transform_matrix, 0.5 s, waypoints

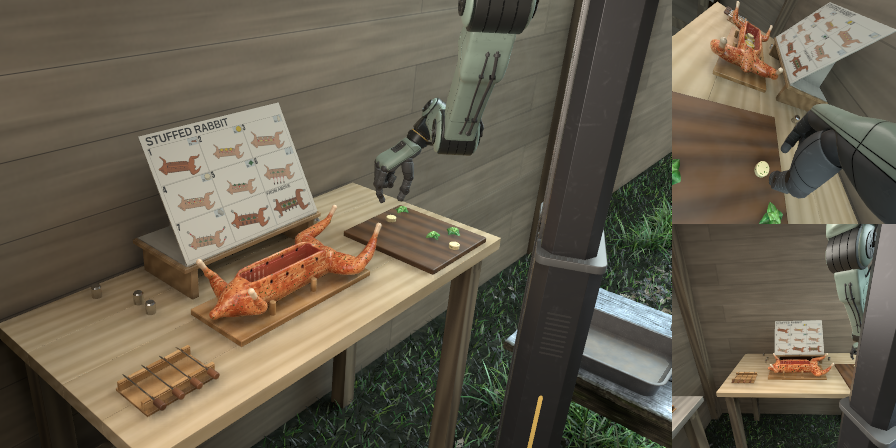R 331 -474 88, 1 1 -100, 81 59 2, 21, tips 19 28 149, 20 84 150, 8 53 89, -14 48 79. Base. Camera -15 1236 839, 25 -86 -44, -95 -30 4
matrix: -0.586 0.810 0.011 0.331 0.810 0.586 0.011 -0.474 0.002 0.016 -1.000 0.088; gripper: 0.021; thumb: 0.019 0.028 0.149; index: 0.020 0.084 0.150; middle: 0.008 0.053 0.089; ring: -0.014 0.048 0.079
base: 0.000 0.000 0.000

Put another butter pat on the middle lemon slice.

matrix: -0.587 0.809 0.007 0.325 0.810 0.587 0.005 -0.467 0.000 0.008 -1.000 0.033; thumb: 0.019 0.028 0.148; index: 0.019 0.084 0.150
